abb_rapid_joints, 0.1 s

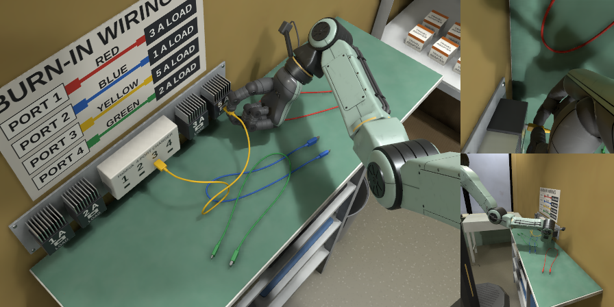R joints 89 33 59 48 -102 95, 302 -566 83, 99 12 -8, -10 16 -98, 0, tips 21 44 128, 25 65 132, 8 54 75, -14 52 67. Torso joints 710. Base. Camera 443 101 928, -12 -55 -82, -98 21 0
MoveAbsJ [89.4,32.9,58.7,48.2,-101.7,95.0], vmax, fine, tool0;
g_MoveTo 0.0;
Set_thumb [21.2,44.4,128.5];
Set_index [24.9,64.6,131.7];
Set_middle [8.5,54.4,75.1];
Set_ring [-13.5,51.7,67.0];
Set_torso [709.8];
Set_base [0.0,0.0,0.0];

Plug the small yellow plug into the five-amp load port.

MoveAbsJ [89.2,33.9,57.2,48.0,-101.2,94.7], vmax, fine, tool0;
Set_thumb [25.9,66.3,115.5];
Set_index [29.4,43.5,116.6];
Set_middle [8.5,54.4,75.2];
Set_ring [-13.6,51.6,67.1];
Set_base [0.2,0.0,0.0];
